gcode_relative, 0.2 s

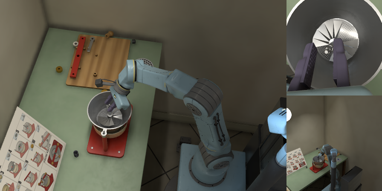R 511 -104 200, 49 28 -82, 48 -88 -1, 26. Base. Camera 321 674 1473, 4 -55 -84, -99 -14 4

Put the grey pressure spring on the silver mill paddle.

G91 G1 X25.5 Y7.0 Z18.3 A-0.2 B0.0 C-6.5 S32.0
